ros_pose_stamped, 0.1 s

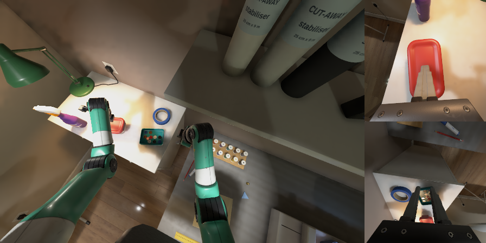R 374 93 128, -1 35 -94, -100 -6 -1, 26. L 303 509 82, -13 36 -93, 94 33 0, 0. Base. Camera 251 22 737, 33 14 -93, 40 -92 0
right_pose: {position: {x: 0.3740, y: 0.0926, z: 0.1276}, orientation: {x: -0.715, y: 0.676, z: 0.127, w: 0.125}}
right_gripper: {position: 0.0263}
left_pose: {position: {x: 0.3029, y: 0.5087, z: 0.0822}, orientation: {x: -0.568, y: -0.800, z: -0.111, w: 0.159}}
left_gripper: {position: 0.0000}
base: {forward: 0.0000, left: 0.0000, turn_left: 0.000}

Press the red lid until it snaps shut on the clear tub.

right_pose: {position: {x: 0.3740, y: 0.0926, z: 0.1277}, orientation: {x: -0.715, y: 0.676, z: 0.127, w: 0.125}}
left_pose: {position: {x: 0.3031, y: 0.5087, z: 0.0749}, orientation: {x: -0.568, y: -0.800, z: -0.111, w: 0.158}}
base: {forward: 0.0001, left: 0.0001, turn_left: 0.000}
